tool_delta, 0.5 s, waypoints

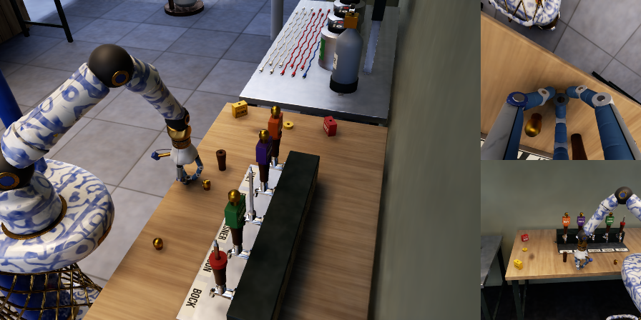R -216 922 977, 0 100 1, 33 -1 94, 22, tips 0 -19 147, 16 9 147, -17 10 147. Base. Camera 941, -3 66 75, 100 4 0

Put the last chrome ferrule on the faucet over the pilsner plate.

R500500493500500500481t500510497i487493494m513492494 B500500500
